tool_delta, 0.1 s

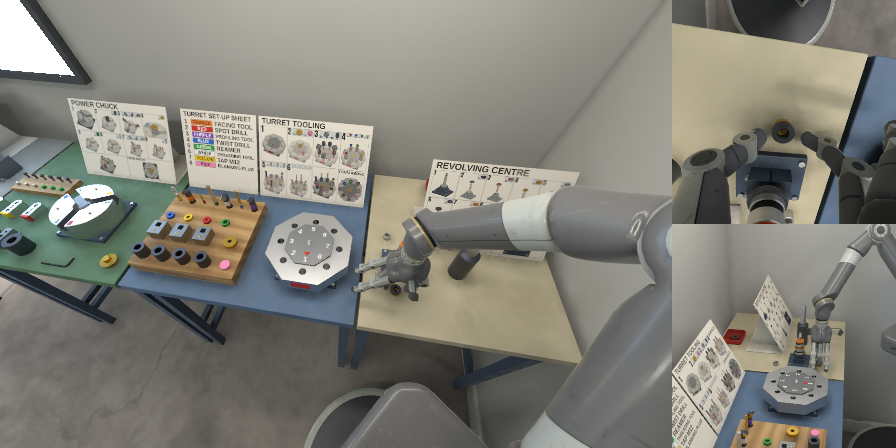R 184 745 345, -4 100 1, -100 -4 9, 45, tips 0 -35 176, 30 125 157, 0 33 178, -30 124 157. Base. Head 46 52. Camera 1637, 0 79 62, 100 0 0

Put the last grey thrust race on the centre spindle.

R501500510500500500491t500505500i500500500m500496500r500500501 B500500500
